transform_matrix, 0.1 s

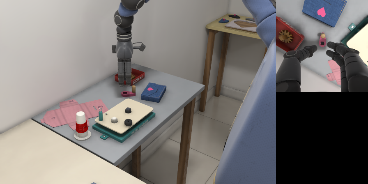R 676 -78 78, 0 -1 -100, -59 81 0, 29, tips 0 -27 176, 15 25 178, -15 25 178. Camera -22 822 653, 50 -71 -49, -82 -58 1
matrix: -0.808 -0.590 -0.004 0.676 -0.590 0.808 -0.006 -0.078 0.007 -0.002 -1.000 0.078; gripper: 0.029; thumb: 0.000 -0.027 0.176; index: 0.015 0.025 0.178; middle: -0.015 0.025 0.178

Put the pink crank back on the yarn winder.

matrix: -0.806 -0.592 0.002 0.675 -0.592 0.806 -0.007 -0.078 0.003 -0.007 -1.000 0.074; gripper: 0.033; thumb: 0.000 -0.031 0.176; index: 0.015 0.029 0.178; middle: -0.015 0.029 0.178
